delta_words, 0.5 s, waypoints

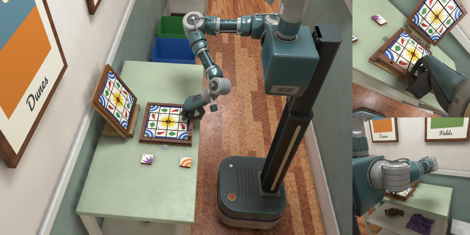R 66 1067 949, -1 100 0, -99 -1 11, 4, tips 18 33 106, 19 60 108, 7 45 63, -10 43 56, -22 42 51. Base. Camera 1105, 0 74 67, 100 0 0

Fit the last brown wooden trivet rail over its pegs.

R right 1 down 3 near 1 tipnear 1 ccw 1 close 4t500503498i501494497m500500500r500499500l500500500 B500500500
